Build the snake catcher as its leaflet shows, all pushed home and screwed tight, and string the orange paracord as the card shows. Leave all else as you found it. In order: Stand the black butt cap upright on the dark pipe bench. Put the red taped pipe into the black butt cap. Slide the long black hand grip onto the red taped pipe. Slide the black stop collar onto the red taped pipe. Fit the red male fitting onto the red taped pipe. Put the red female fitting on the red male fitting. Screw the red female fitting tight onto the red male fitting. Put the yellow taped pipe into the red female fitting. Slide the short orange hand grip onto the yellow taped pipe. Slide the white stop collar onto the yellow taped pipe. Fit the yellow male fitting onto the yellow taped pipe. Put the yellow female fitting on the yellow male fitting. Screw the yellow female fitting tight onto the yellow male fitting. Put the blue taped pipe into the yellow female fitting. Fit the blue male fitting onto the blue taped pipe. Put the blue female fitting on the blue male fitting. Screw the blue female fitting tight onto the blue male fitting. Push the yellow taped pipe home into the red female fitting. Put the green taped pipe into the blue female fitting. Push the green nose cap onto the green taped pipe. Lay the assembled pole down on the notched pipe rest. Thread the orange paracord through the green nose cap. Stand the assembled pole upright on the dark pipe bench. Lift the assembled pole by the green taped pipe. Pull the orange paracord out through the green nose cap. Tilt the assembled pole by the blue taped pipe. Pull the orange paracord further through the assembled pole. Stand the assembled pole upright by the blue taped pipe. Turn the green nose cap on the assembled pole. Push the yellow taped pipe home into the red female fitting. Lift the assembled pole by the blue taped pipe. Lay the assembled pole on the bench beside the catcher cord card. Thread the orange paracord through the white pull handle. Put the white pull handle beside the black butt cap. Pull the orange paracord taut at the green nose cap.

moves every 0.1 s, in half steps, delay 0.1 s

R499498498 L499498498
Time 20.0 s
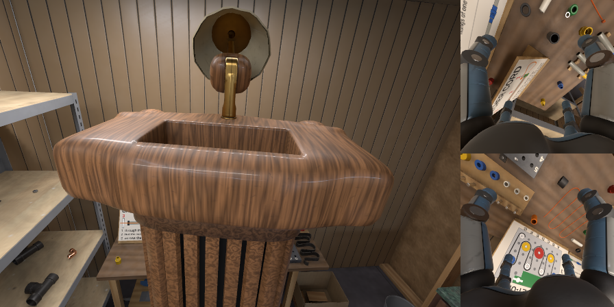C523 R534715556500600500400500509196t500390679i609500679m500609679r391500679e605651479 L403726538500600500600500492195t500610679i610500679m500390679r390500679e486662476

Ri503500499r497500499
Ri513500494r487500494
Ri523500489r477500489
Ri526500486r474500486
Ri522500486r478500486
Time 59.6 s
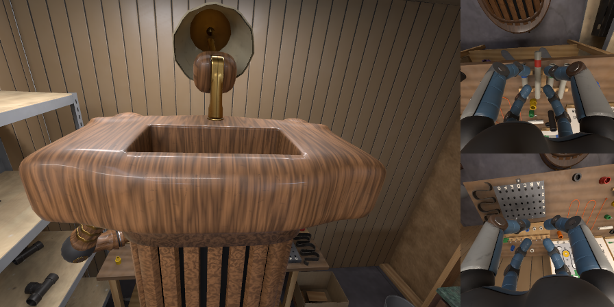C523 R568692514500600500430500571046t500467679i532500679m500532679r468500679e644632444 L446754468499600500432500427045t500533679i533500679m500468679r467500679e365670406

L500540496e506506499
L499520498e504504498
hold
hold
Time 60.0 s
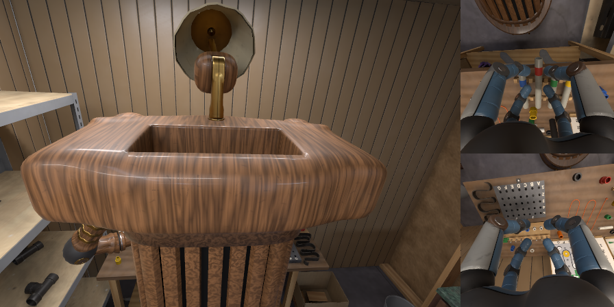C523 R568692514500600500430500571046t500467679i532500679m500532679r468500679e644632444 L446762468499600500432499427045t500533679i533500679m500468679r467500679e366671405

hold
hold
Le488490518
Le479480536
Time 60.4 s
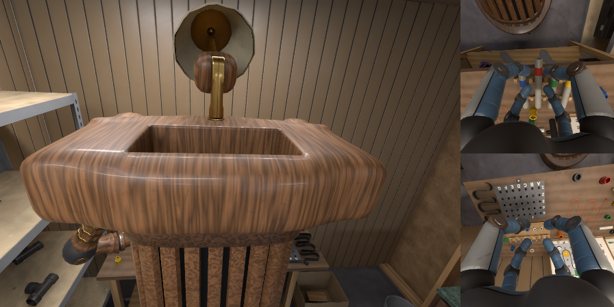C523 R568692514500600500430500571046t500467679i532500679m500532679r468500679e644632444 L446762467500600500432500427045t500533679i533500679m500468679r467500679e366671405

Le476476544
L497500499e476476544
Le478474545
hold
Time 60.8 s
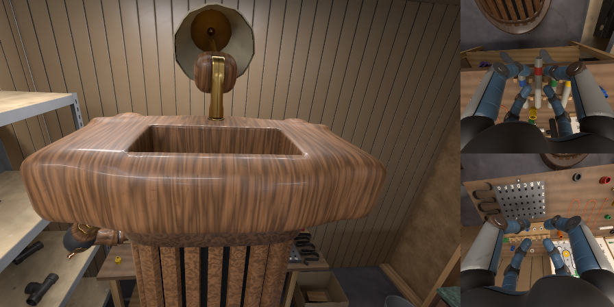C523 R568692514500600500430500571046t500467679i532500679m500532679r468500679e644632444 L446762468499600500432499427045t500533679i533500679m500468679r467500679e361667413

Le495492513
hold
hold
hold
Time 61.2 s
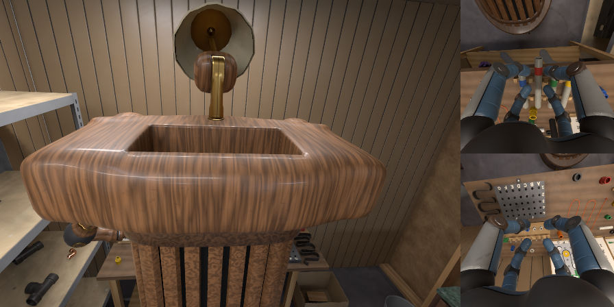C523 R568692514500600500430500571046t500467679i532500679m500532679r468500679e644632444 L446762468499600500432500427045t500533679i533500679m500468679r467500679e360664417

L497506499t500499500
L497516499t500493497i490500496m500510496r510500496
L497526499t500498500i499500500m500502500r501500500
L497534499502500499500t500495498i493500497m500508497r508500497
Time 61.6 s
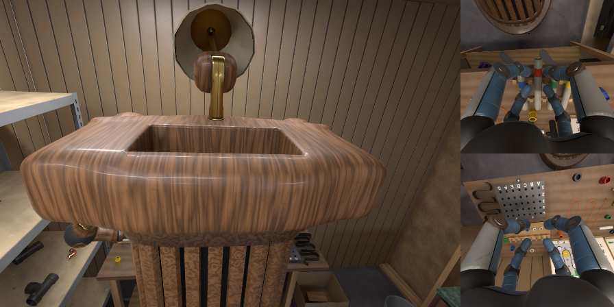C523 R568692514500600500430500571046t500467679i532500679m500532679r468500679e644632444 L446764468499600500432499427038t500529677i529500677m500471677r471500677e360664417

L497538499t500487494i482500491m500518491r518500491
L497536499t500499500i499500500m500501500r501500500
L497528499t500494497i491500496m500509496r508500496
L497518499t500509505i512500507m500487507r486500508
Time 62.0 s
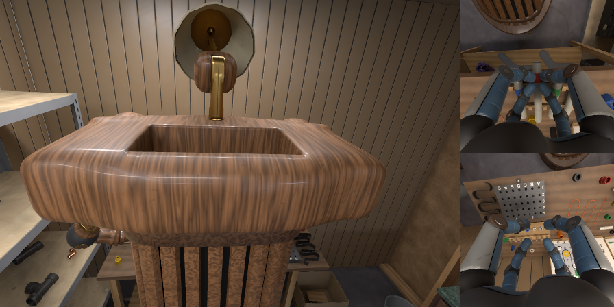C523 R568692514500600500430500571046t500467679i532500679m500532679r468500679e644632444 L446772468499600500432500427022t500523675i520500674m500481673r482501672e362666418

L497512497m499488506r486498508
Lm497485507r482497510
L497502499499502498500m499494503r494499503
Li501500500m500498500r500500499
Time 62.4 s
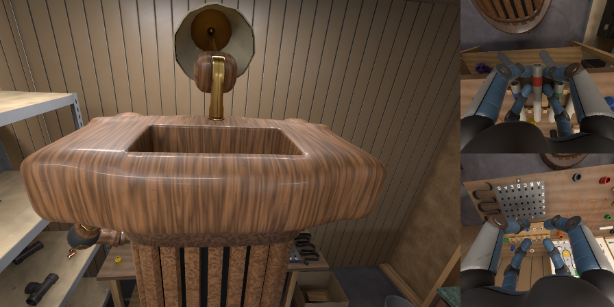C523 R568692514500600500430500571046t500467679i532500679m500532679r468500679e644632444 L445774468500600500432500427041t500529679i529500679m500469680r468500680e363667417

L499498498m500501499
Lm500502499r502500499
Lt500494500i495500500m500506500r506500500
hold
L499500498500498500500t500494500i495500500m500506500r506500500
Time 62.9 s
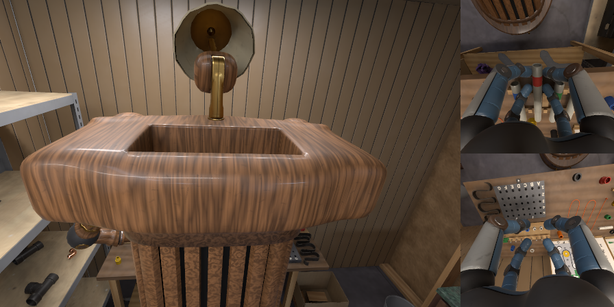C523 R568692514500600500430500571046t500467679i532500679m500532679r468500679e644632444 L445774468500600500431500427036t500527679i528500679m500471679r472500679e362666418

Lt500498499i498500499m500502499r502500499
Lt500496498i494501497m500506497r506500497
Lt500493496i489501495m500510495r510499495
hold
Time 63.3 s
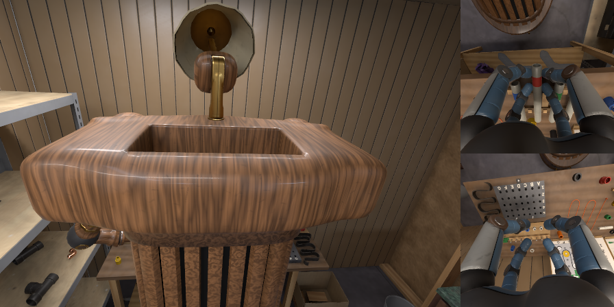C523 R568692514500600500430500571046t500467679i532500679m500532679r468500679e644632444 L445774468500600500432500427032t500525679i526499679m500474679r474501679e362666417

Li491502496m499509496
Lr508499496
hold
Li491503496m498508496
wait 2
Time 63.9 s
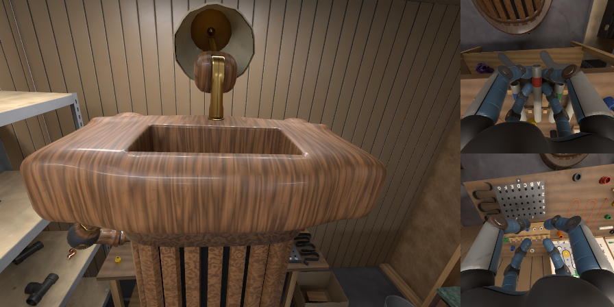C523 R568692514500600500430500571046t500467679i532500679m500532679r468500679e644632444 L445774468500600500432500427030t500524679i525499679m501475679r476501678e362666417

L499480498
L499458498
L499434498i491504496r507497497e483488497
L502416499499498498500
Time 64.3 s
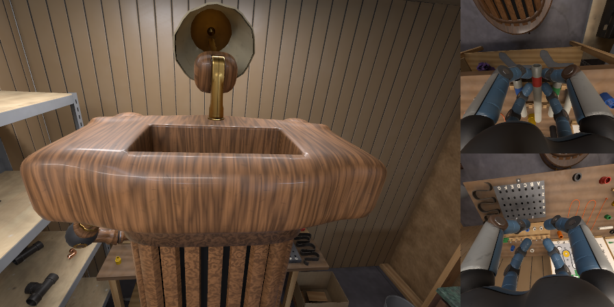C523 R568692514500600500430500571046t500467679i532500679m500532679r468500679e644632444 L446768468500600500432500427030t500524679i525499679m501475678r475501678e361665418

L518408505490492491500
L534412511479484483500
L548428518472478477500
L556444523468474473500
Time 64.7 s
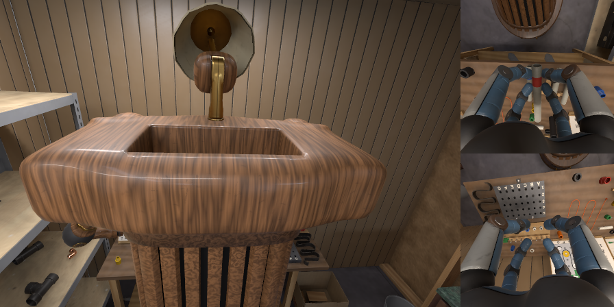C523 R568692514500600500430500571046t500467679i532500679m500532679r468500679e644632444 L451749470510599491439498421030t500524679i525499679m501475678r475501679e359664417

L559458524466474469500e555542500
L558466522466474469500
L557470520467472471500
L557472520467472471500
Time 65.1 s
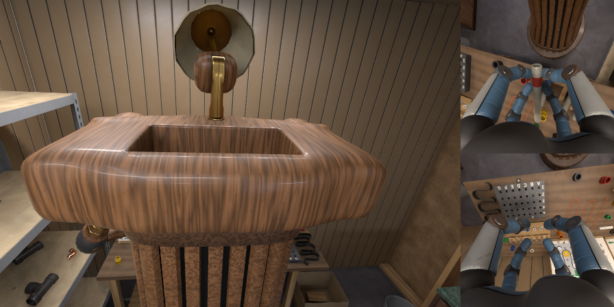C523 R568692514500600500430500571046t500467679i532500679m500532679r468500679e644632444 L465739474535589470454488412030t500524679i525499679m501475678r475501679e369672418

L557472520467472471500
L557472520467472471500i491505496m497507497
L557476520469472470500
L557478520469472470500
